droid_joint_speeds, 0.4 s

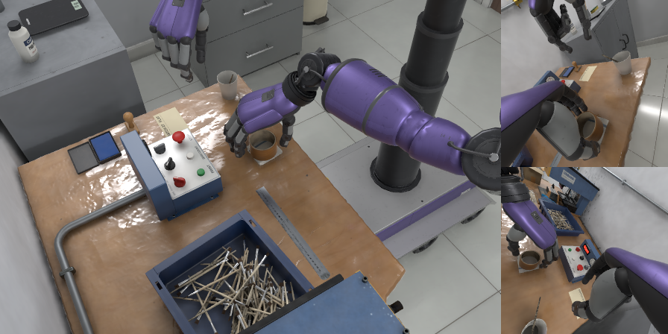R joints 88 56 -113 114 55 -34 35, 685 -285 211, 0 0 -100, 76 64 0, 36, tips 26 38 218, 27 125 219, 11 77 130, -17 71 115, -37 69 104. L joints 49 22 -87 104 19 -62 55, 594 -49 52, 0 0 -100, -82 58 0, 98, tips 26 -19 218, 37 -144 220, 7 -143 219, -22 -143 213, -48 -144 192. Torso joints 639. Camera 1043 774 1129, -27 -55 -79, -87 50 -5

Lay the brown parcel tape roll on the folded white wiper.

[0.00, 0.00, 0.00, 0.00, 0.00, 0.00, 0.00, 0.78, 0.000, 0.000, 0.000, 0.000, 0.000, 0.000, 0.000, 0.000, 0.000, 0.000, 0.000, 0.000, 0.000, 0.000, 0.000, 0.00, 0.00, 0.00, 0.01, 0.01, -0.01, 0.00, 0.36, 0.000, 0.000, 0.000, 0.000, 0.000, 0.000, 0.000, 0.000, 0.000, 0.000, -0.004, 0.000, 0.000, 0.000, 0.000, 0.000]
